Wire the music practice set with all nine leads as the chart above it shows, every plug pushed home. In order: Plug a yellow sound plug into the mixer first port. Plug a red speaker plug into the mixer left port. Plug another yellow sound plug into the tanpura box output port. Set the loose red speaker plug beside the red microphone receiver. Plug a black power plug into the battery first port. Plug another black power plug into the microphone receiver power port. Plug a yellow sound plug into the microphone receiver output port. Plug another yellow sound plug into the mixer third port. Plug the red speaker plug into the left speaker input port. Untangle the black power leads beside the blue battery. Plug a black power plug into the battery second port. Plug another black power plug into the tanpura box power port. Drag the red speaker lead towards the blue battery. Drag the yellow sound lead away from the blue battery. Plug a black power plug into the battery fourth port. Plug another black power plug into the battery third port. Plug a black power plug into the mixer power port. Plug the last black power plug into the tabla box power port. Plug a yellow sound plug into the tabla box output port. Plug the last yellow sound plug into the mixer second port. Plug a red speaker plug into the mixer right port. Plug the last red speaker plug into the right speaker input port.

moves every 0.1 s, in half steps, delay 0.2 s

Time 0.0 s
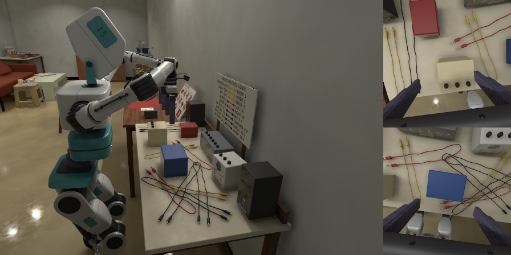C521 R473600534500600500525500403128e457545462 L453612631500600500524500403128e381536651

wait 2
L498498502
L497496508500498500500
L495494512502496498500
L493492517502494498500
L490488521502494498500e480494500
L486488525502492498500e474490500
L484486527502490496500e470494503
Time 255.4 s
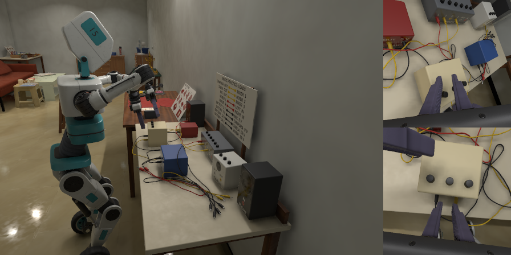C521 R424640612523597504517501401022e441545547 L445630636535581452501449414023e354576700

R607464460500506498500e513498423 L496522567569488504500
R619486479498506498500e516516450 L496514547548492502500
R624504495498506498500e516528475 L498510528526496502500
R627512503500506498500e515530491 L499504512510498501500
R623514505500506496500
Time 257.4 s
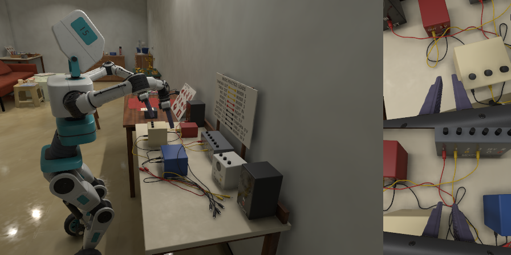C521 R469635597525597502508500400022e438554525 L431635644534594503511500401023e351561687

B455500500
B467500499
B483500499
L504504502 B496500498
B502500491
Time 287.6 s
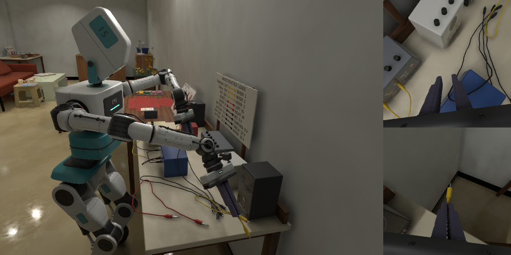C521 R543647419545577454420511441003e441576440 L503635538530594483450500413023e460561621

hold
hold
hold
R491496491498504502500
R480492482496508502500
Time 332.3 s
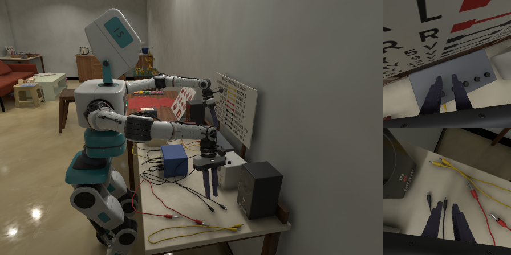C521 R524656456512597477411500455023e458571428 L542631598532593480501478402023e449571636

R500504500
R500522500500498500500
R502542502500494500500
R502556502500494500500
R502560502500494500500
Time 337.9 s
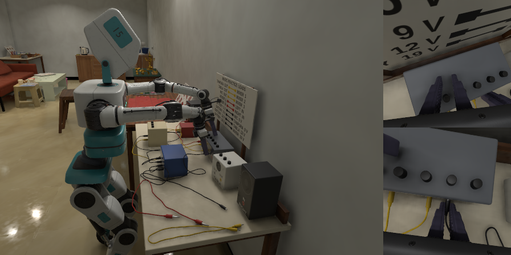C521 R526664567527596506523499403010e480578497 L541646599534592481502479402023e449579638

R520498502500500500500
R520500504501500492500
R520500504503500492500
hold
hold
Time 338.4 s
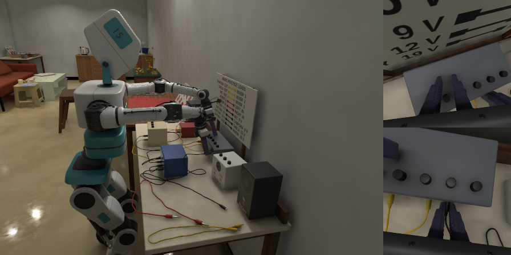C521 R526664567525597505523499403010e480579497 L541646599534592481502479402023e449579638

R508500501502500498500
R500500498500500500500 L498528498
R498500498
R498500498
L500528500
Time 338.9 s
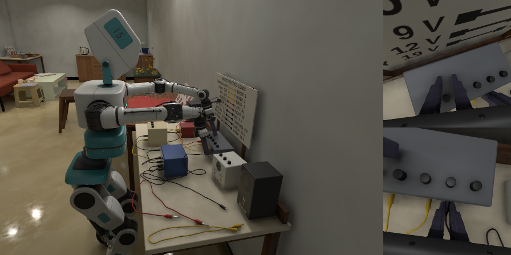C521 R526664567526596506523500403010e480579497 L541646599533592481502479402023e449579638

hold
hold
R498500498500502502512
hold
hold
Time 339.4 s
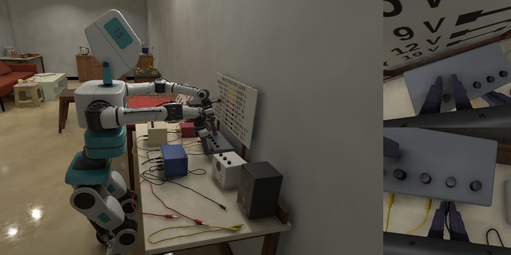C521 R526664567526596506523500403010e480579496 L541646599533592481502479402023e449579638

hold
hold
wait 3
R500502500498500500500
hold
R498490496 L498516498
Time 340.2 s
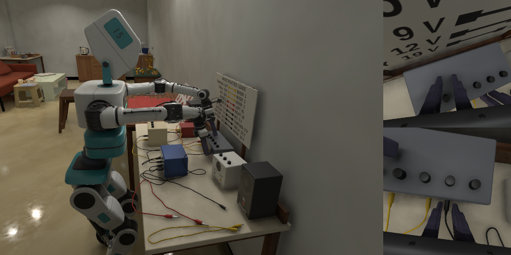C521 R526664567526596507523501403022e480579496 L541646599533592481502479402023e449579637

R493466489500504500500 L498492498
R493442466500510500500 L499466494
R496426434500518500500e498446438 L501440486496500500500
R504424407502526498500e495442420 L502442458490498499500
R513434392500530498500e490454413 L507460419480496498500
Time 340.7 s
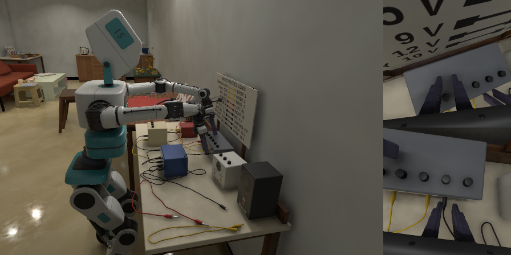C521 R525657563526596505519500402022e481574491 L541644599532593480502479402023e449578637

R516442384500532498500e486464415 L510472391474494498500
R518448382500534498500e481468417 L511478381472492498500
R517458378498536498500e477476422 L509480375472494497500
R519472374498536498500e475486424 L509482375471494495500
R519490372498536498500e473494426 L511482375471494493500
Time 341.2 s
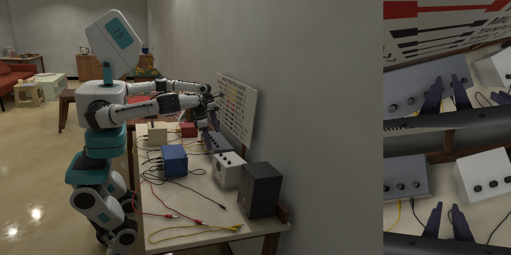C521 R527638534530595498492501400022e477561468 L543632576534587465506461408023e452576631

R519506372498538498500e474504432 L513482374471494493500
R519524376498536498500e476516438 L511484379471494493500
R519540378498534498500e479522446 L512482386471494493500
R518552382498534498500e480524452 L510486407477494494500
R516558386498534496500 L506490437486496495500
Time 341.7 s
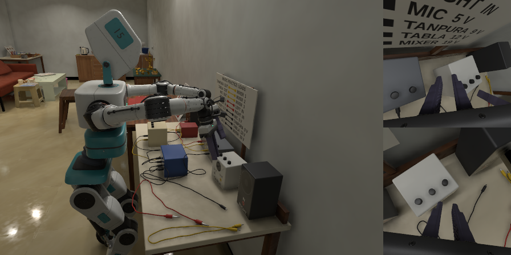C521 R532637500529595487458501409022e470561448 L546627542541573446508438422023e456580620

R514560390496532496500 L503494466492498497500
R515558394496530498500
R512548413498524498500
R507534441498516498500
R505516467498510498500e498504496
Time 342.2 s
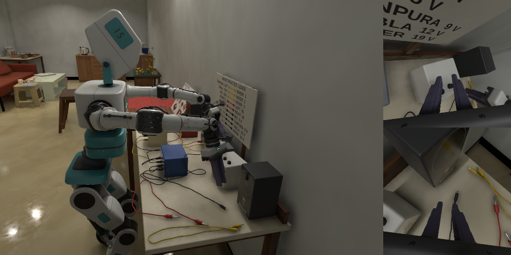C521 R537654466525594476430500428022e464571435 L547625527545565438508428431023e457583614

R501506488e500498500
Re500494502
hold
hold
hold
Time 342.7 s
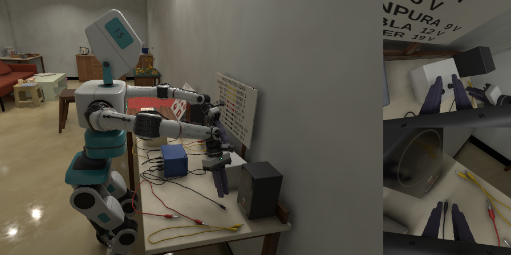C521 R538657460524593473426500433022e464571435 L547625527545564438508428431023e457583614

hold
R502520500
R502540500
R500554500
R500554500
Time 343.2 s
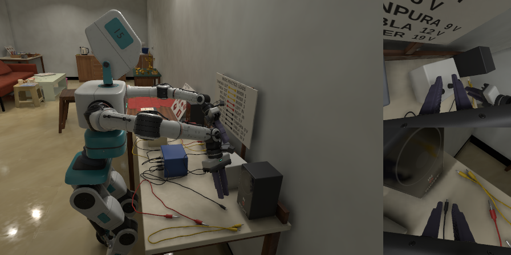C521 R538660460524593473426500432022e465571435 L547625527545564438508428431023e457583614

R498546500
R498534500
R500518500
hold
hold
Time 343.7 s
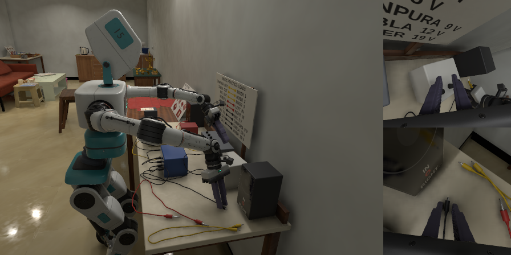C521 R538672460524593473426500432022e467577437 L547625527545565438508428431023e457583614

hold
hold
R500500500500500500477
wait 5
R498486504500496500500 L505510493
R497460510500492500500 L512526481
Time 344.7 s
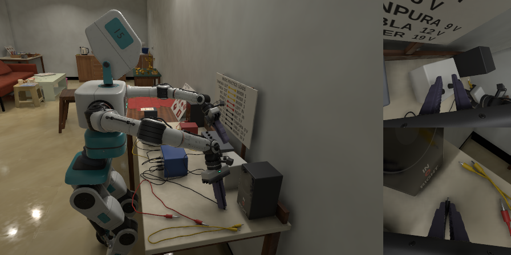C521 R538672460524593473426500432010e467577437 L547625527545565438508428431023e457583614

R487444537500474500500e485470485 L516536473
R471444577500444500500e482468483 L518536474
R459454604500424500500e482476483 L513526483
R454470615500416502500e489484491 L505512492
R452482619500412502500e496490498
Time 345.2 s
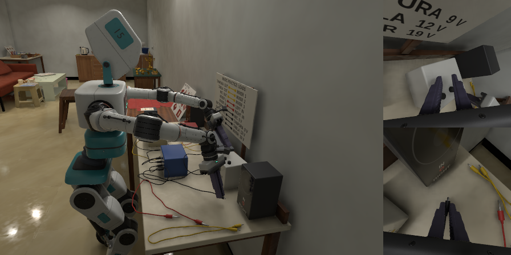C521 R534662469530593480444500417010e464572434 L550632522545565438508428431023e458587606

R451488623500412502500e502494504
R460498610502422500500e509498511 L500498500
R474516587502440500500
R495530559502464502500
R519536534500484502500
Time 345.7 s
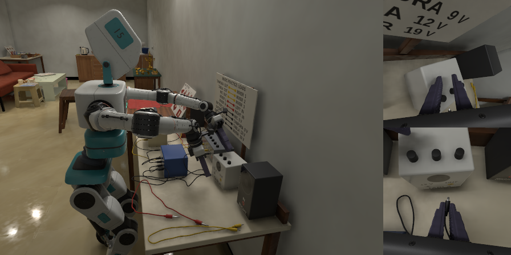C521 R522657501536593507520499402010e463569434 L551633521545564438508428431023e458588604

R525528516
R514512505
hold
R500500498
R500500498
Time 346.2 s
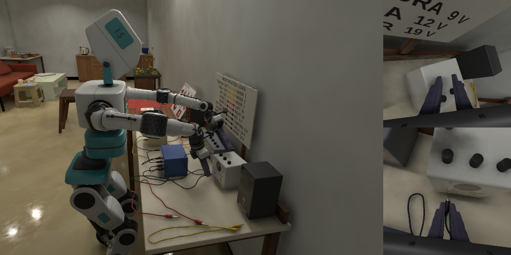C521 R525664510533594513537500407010e468572440 L551633521545565438508428431023e458588604

hold
hold
hold
R500498498
hold
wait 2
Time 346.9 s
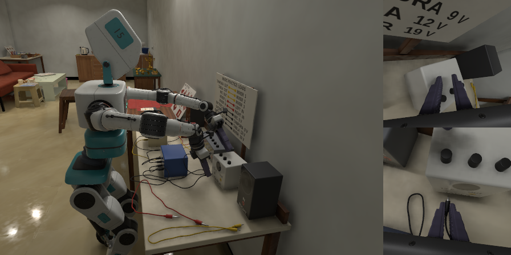C521 R525663509533593513537500407010e468572440 L551633521545564438508428431023e458588604

R505502508502500498500 L500512500
R509504515502498496500 L500524500
R513504515 L500526500
R515500511 L500522500
R517500509 L500522500
R519502506 L498522498
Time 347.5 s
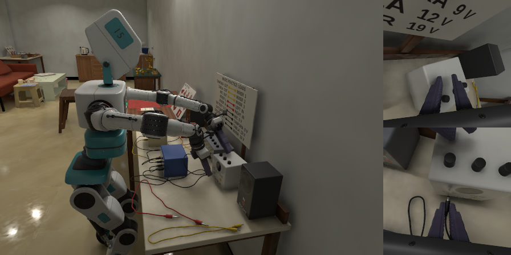C521 R526664512535593514537500407010e469573441 L551636521545564438508428431023e458590604

R521502508502500498500 L494522497
R523502510504500496500 L492522495
R523502508503500492500 L490522495
R523500508505498490500e500496502
R523498508502498498500e505496510
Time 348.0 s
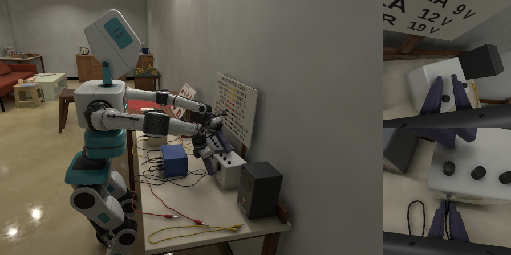C521 R529664513534593514537500407010e470573444 L551636521547563438507427432022e458590605

R523496508498500504500e510498517
Re507498513
R523496508505500490500
hold
hold
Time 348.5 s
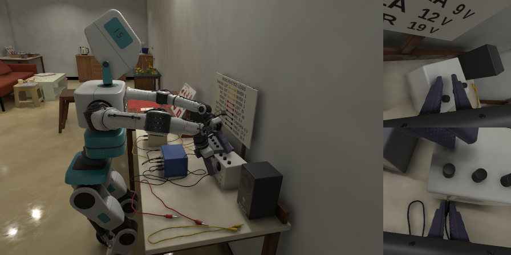C521 R529664513531594512537500407010e471572445 L551636521548563438507427432022e458590606

R510496503502500496500 L494522497
R498496498500500498500 L498522498
R496496498500500500500 L498522500
R496498498
hold
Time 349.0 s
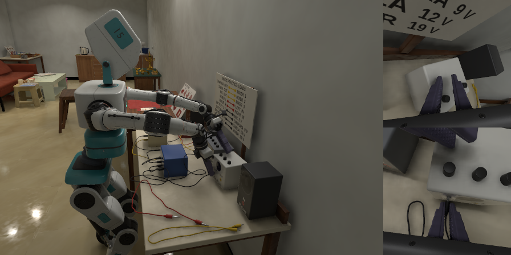C521 R529664513534593513537499407010e471573444 L551636521547563438507427432022e458590605

hold
hold
R492496497502502498500
R483492493
R486498495500502500500
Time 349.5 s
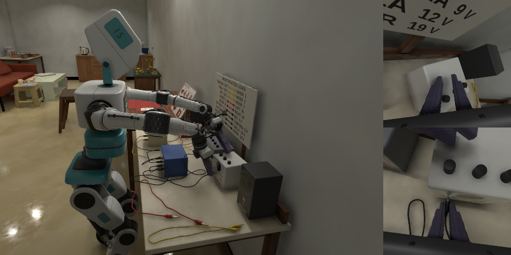C521 R528664512533594513537500407010e471572444 L551636521546563438507427432022e458591605

hold
R500504500
R500502498
hold
hold
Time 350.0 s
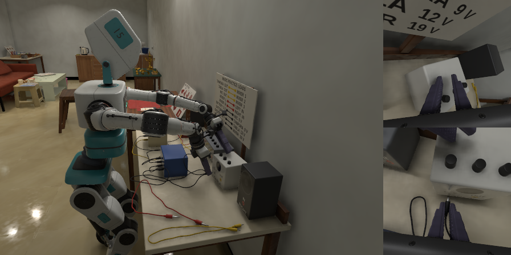C521 R525663512534593513536500407010e469572442 L551636521546563438507427432022e458591605

hold
hold
R504504500
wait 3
R504504500 L500524500
R506506499502498498500 L500526500
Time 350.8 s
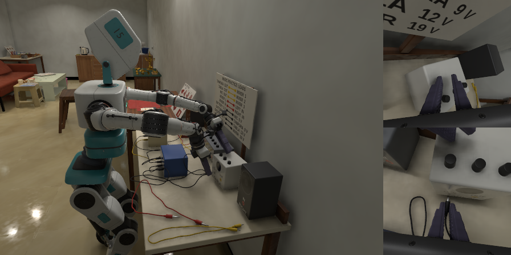C521 R525663512534593513536500407010e469572442 L551636521546563438507427432022e458591605

R510506501
R514504505
R519502508
R521502508e507494513 L498526498
R525502508502500496500 L494526497
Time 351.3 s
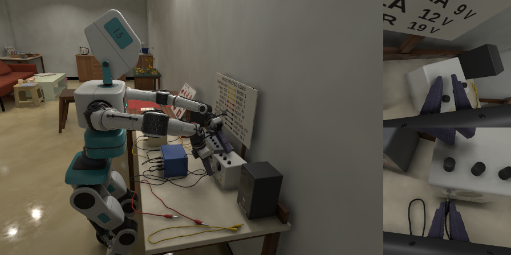C521 R528664512535593514537500407010e470573442 L551636521546563438507427432022e458591605

R529500509503500492500 L490528495
R529500509507500485500
R529500509508500481500
R529496507500500498500
R529492507493500517500
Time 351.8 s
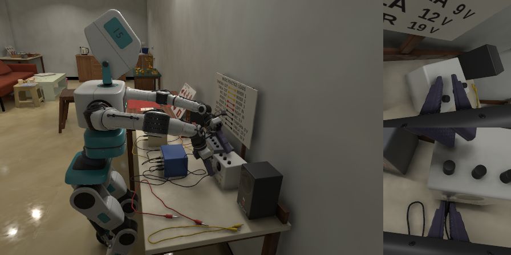C521 R529665513538592514536500407010e471573444 L551636521548562438507427432022e458591606

R529494507498500502500 L490528495
R527498510508500479500e493496489
Le500498496
R527494510503498494500
hold
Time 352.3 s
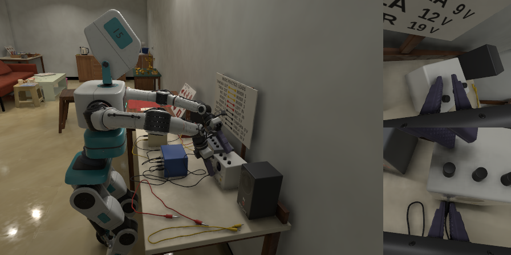C521 R529665513535593513536500407010e471572446 L551636521548562438507427432022e458591606

hold
R512496505504500496500 L494528497
R502496500502500500500 L498528498
R498496498 L498528500
hold
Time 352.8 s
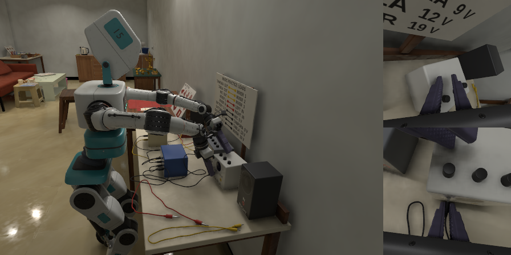C521 R529665513533594513537500407010e471572446 L551636521547563438507427432022e458590606

hold
hold
R502498500497502506500 L500524500
R502500502493502515500 L500522500
R504500502493502517500
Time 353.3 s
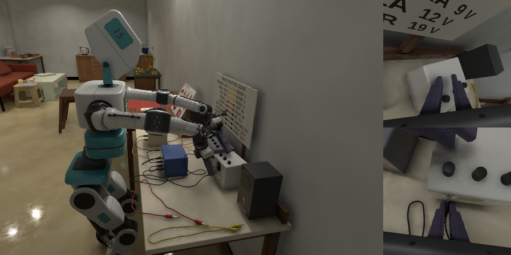C521 R529665513531594512536500407010e472572446 L551636521546563438508427432022e458590605

R504502502493502515500 L500522500502500502500
R506502501495500510500
hold
R512506505
R517506507504500496500
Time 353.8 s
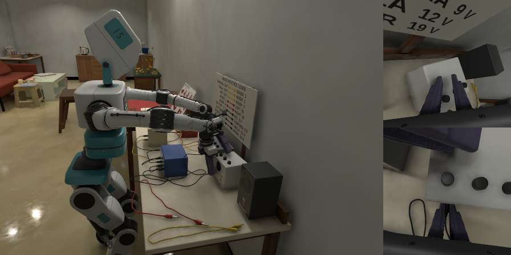C521 R529664513518598506536499407010e474572452 L551636521546563438507427432022e458590605

R521506508503500494500e500496502 L496522498
R525506508505500492500 L490522497
R525508508505500488500 L490522495
R521506506
R521506506502500498500 L490522495
